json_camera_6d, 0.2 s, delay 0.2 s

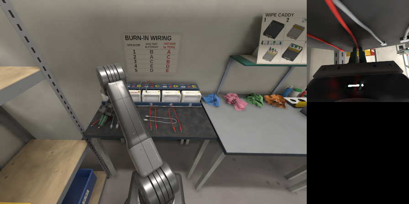R -359 150 793, -38 91 -16, 88 29 -38, 6. Base. Head 3 38. Camera 623, 0 -79 -62
{"arm": {"position": [-0.359, 0.150, 0.793], "rotation": [0.296, 0.286, 0.912, 0.878, 0.294, -0.377], "gripper": 0.006}, "base": [0.000, 0.000, 0.000], "head": [0.052, 0.662]}

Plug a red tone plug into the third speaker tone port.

{"arm": {"position": [-0.350, 0.095, 0.765], "rotation": [0.347, 0.191, 0.918, 0.848, 0.354, -0.394], "gripper": 0.000}, "base": [0.000, 0.000, 0.000], "head": [0.052, 0.662]}
